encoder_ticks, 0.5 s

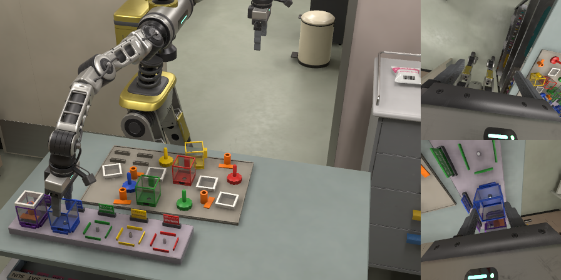R joints 47 104 -101 30 -48 78 -81, -5 -797 106, -17 0 -99, 0 -100 0, 58. L joints 121 3 -95 78 -59 94 -106, 400 -53 307, 0 0 -100, 0 -100 0, 110. Torso joints 458. Base. Camera 676 -1867 1123, -20 80 -56, 97 24 0
2585,3236,901,2385,1505,2933,1131,58,3427,2083,972,2931,1377,3119,846,110,458,0,0,2048

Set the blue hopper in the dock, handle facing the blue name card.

2592,3230,883,2380,1512,2927,1135,69,3427,2083,972,2930,1377,3119,846,110,458,0,0,2048
